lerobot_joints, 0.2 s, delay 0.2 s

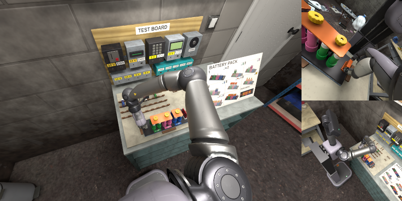R joints 103 31 52 95 129 86 58, 373 -118 893, -3 -17 -98, -99 11 1, 11, tips 13 24 104, 13 59 105, 6 38 53, -8 36 47. Torso joints 798. Base. Head -25 52. Camera 115 -32 1464, 56 -26 -79, -42 -91 0
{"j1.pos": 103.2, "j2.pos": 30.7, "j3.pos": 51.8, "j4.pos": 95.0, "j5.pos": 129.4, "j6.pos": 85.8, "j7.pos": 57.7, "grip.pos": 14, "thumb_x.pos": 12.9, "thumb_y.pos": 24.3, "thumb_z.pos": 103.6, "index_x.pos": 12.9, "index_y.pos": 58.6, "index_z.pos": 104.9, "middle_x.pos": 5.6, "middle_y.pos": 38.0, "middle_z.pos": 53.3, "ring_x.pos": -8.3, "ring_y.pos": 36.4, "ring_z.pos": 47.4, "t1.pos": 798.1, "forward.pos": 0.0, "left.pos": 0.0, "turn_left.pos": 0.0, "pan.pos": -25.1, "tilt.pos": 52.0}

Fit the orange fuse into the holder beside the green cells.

{"j1.pos": 101.6, "j2.pos": 30.4, "j3.pos": 51.0, "j4.pos": 93.6, "j5.pos": 128.5, "j6.pos": 84.8, "j7.pos": 56.6, "grip.pos": 0, "thumb_x.pos": 17.6, "thumb_y.pos": 60.3, "thumb_z.pos": 85.0, "index_x.pos": 19.9, "index_y.pos": 20.9, "index_z.pos": 85.0, "middle_x.pos": 5.5, "middle_y.pos": 38.1, "middle_z.pos": 53.2, "ring_x.pos": -8.3, "ring_y.pos": 36.4, "ring_z.pos": 47.3, "t1.pos": 797.1, "forward.pos": -0.2, "left.pos": 0.0, "turn_left.pos": 0.0, "pan.pos": -25.0, "tilt.pos": 52.1}
